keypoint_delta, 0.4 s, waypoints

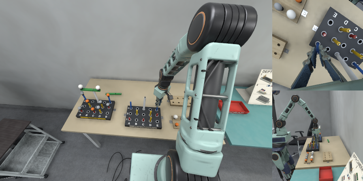R 167 644 450, 0 100 -1, -76 -1 -65, 10. Base. Camera 758, 0 74 67, 100 0 0

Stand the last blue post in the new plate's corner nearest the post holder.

R500500500511500509489500491 B500500500
